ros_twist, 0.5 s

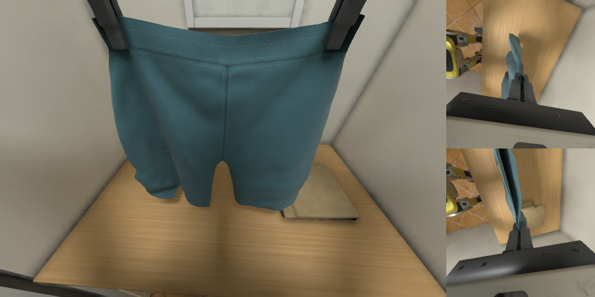R 410 -147 548, 16 0 -99, 99 3 16, 3. L 403 178 547, 14 0 -99, 99 2 14, 4. Base. Head 3 40. Camera 125 4 565, 76 4 -64, 5 -100 0

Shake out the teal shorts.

right_twist: {linear: {x: 0.062, y: 0.053, z: -0.008}, angular: {x: 0.00, y: -0.25, z: 0.37}}
right_gripper: {position: 0.000}
left_twist: {linear: {x: -0.057, y: 0.032, z: -0.007}, angular: {x: -0.02, y: -0.02, z: 0.38}}
left_gripper: {position: 0.006}
cmd_vel: {linear: {x: 0.000, y: 0.000}, angular: {z: 0.000}}
head: {pan: 0.00, tilt: 0.00}
